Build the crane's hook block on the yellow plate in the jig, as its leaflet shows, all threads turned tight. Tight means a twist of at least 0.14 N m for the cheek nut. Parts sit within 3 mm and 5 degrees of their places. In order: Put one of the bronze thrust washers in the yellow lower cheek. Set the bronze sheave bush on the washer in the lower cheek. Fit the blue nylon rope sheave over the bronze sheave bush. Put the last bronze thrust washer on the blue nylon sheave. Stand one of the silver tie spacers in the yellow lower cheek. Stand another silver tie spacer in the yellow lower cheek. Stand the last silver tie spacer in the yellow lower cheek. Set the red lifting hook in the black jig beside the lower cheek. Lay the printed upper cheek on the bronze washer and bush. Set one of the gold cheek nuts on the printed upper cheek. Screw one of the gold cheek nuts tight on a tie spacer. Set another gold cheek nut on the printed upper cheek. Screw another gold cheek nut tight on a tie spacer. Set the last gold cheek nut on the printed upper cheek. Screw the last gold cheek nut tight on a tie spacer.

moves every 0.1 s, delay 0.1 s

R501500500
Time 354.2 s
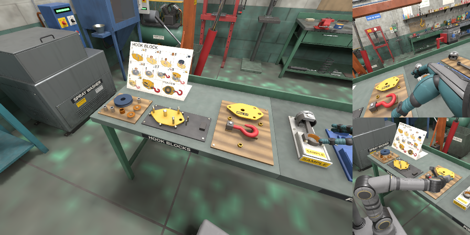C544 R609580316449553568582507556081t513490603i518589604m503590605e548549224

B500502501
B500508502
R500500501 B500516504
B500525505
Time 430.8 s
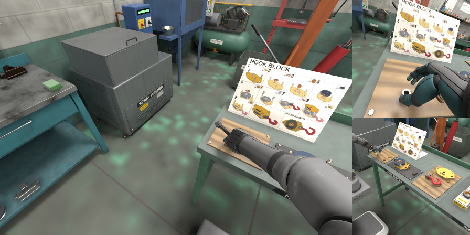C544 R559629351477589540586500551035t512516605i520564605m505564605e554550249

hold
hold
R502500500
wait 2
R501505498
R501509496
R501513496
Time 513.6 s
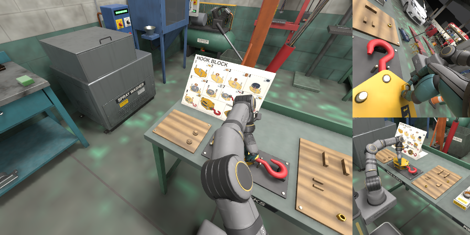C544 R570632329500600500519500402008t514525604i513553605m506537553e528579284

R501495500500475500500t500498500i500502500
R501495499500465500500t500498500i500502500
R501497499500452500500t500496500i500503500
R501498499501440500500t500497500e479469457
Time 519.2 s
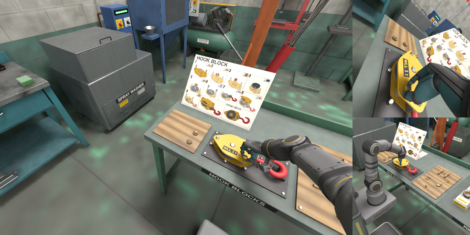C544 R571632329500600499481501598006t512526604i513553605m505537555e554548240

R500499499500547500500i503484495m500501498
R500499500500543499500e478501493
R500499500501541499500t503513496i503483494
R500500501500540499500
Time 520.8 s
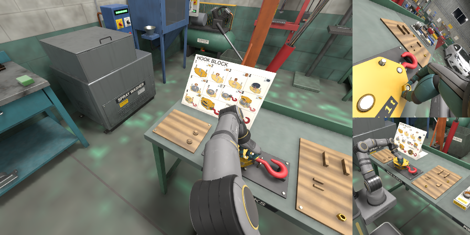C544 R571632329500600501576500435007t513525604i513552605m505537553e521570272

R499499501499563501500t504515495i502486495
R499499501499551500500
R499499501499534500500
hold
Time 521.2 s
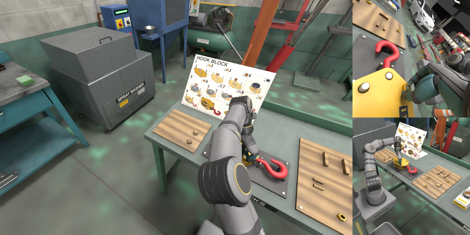C544 R570632329500600500523500403006t513526604i513552605m505537553e528579284

hold
hold
hold
R501498500501498501500t502512496i502488496
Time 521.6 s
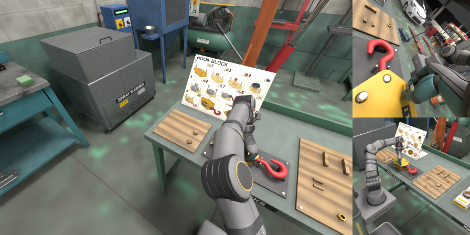C544 R570632329500600499517499401006t514526604i513552605m505537553e529580285

R501497500501496501500t500505499i500495499
R501496500501492500500t500499500i500501500e498493495
R501495501501486500500t500499500
R500495500501476500500t500498500i500502500
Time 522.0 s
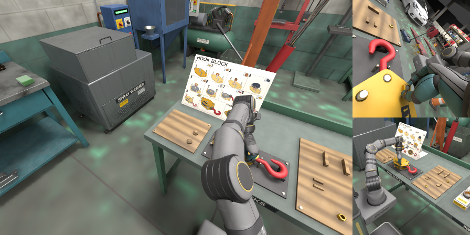C544 R570632329500600500524500403009t514524604i513554605m505537553e528578283

R500495500500466500500t500498500i500502500
R501497500500453500500t500496500i500504500m500500501e480479471
R501497500500443500500i500504500m500499505
R501498500500435500500t499497500m500499506
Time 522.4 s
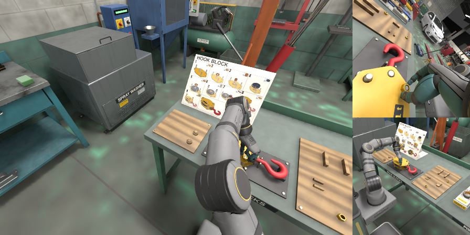C544 R570631329499600500565501424014t514521604i513558606m505537554e523572275

R501499499500432499500m500499506e494461445
R501499499501431499500m500500505
R501499500501432500500
R501499500500432500500
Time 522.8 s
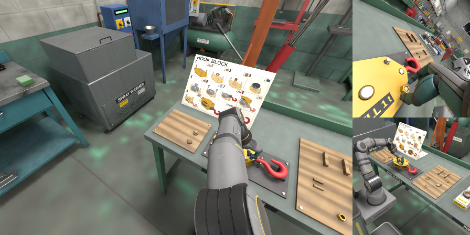C544 R571630329500600500599500490016t513519604i513559606m505536561e523559257

R501500501500432500500e554464447
R500502500500435500500m500500501e556472454
R499505500500440501500e542483464
R499505500500445500500e526491474
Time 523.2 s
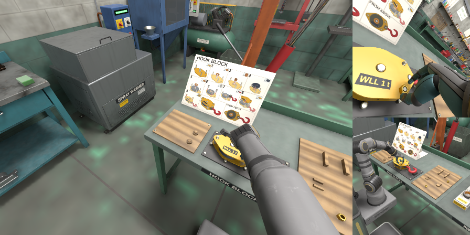C544 R571630329499600500580501559016t513519604i513559606m505536562e538550242

R500502501501449500500e519495481
R501498501501452500500
R502499501501455500500
R503500500501456499500
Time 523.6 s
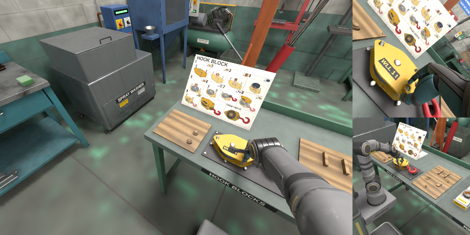C544 R570631329499600499537501593016t513519604i513559606m505536562e545548236

R503502500501457499500
R502501501501458499500
R502502501501459500500
R501502501501464500500
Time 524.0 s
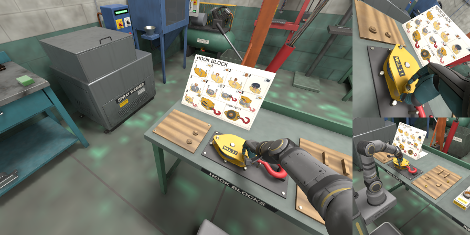C544 R570631329500600499491501600016t513519604i513559606m505536562e552548239

R501501501501475500500
R501500501501487500500
hold
hold
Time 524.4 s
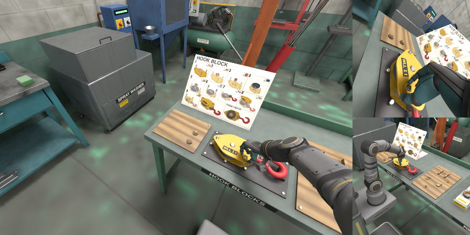C544 R570632329500600500470500595016t513519604i513559606m505536562e555548241

hold
Rt500501500i500498500
Rt500505500i500494500
hold
Rt500504500i500494500
Rt500504500i500494500
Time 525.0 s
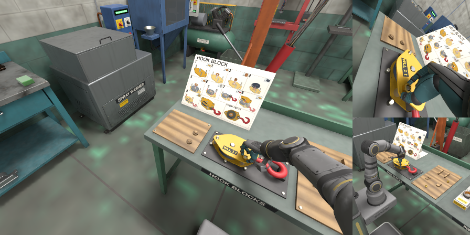C544 R571632329500600500470500595009t513523604i513554606m505536562e555548241

Rt500504500i500499499
Rt500502500i501495499
Rt501515495i503482493m500500498
Rt503527488i506470486m500500497
Rt504533483i507466480
Rm500500497
Ri508466480
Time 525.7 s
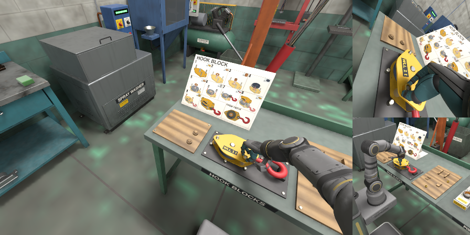C544 R571632329500600500470500595005t513527604i513551605m506537559e555549241

Rm500500497
hold
R501500499500501500500
R501500499500511500500m500500497
R501500499500524500500
R501500499499535500500
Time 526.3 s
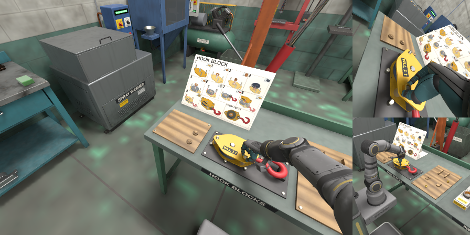C544 R571632329500600500475500597005t513527604i513551605m506537555e553548240

R501500499499540500500
R501500499500541500500m500501499
R501500499500541500500
R501500499500541500500
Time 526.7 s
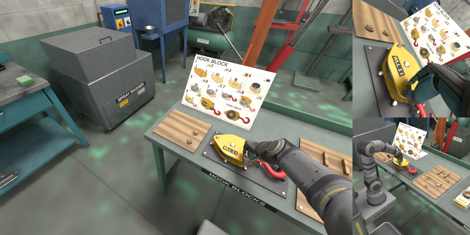C544 R571632329500600499518501598005t513527604i513552605m506537554e549548237

R501500499500541500500
R501500499500542500500
R501500499500543499500
R501500499500544499500
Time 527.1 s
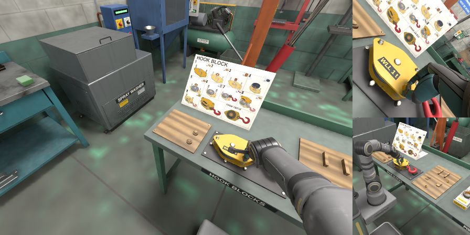C544 R570632329499600499559501581005t512527604i513552605m506538553e547548239

R502500499500544499500
R502499499501544499500
R502499499500544499500
R502499499500543499500
